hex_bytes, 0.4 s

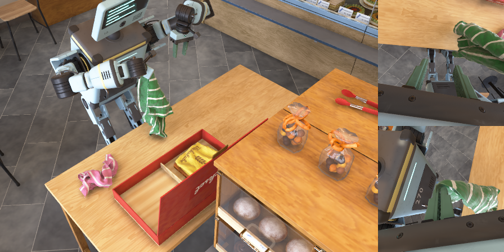R -227 980 1404, 1 58 81, 86 41 -30, 2. L -68 1001 1556, -16 98 -8, -77 -17 -62, 47. Base. Camera 1433, -1 69 72, 100 2 0

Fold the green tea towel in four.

84E7B775C6836BF885F2E8386BA89A70880853391B800800800
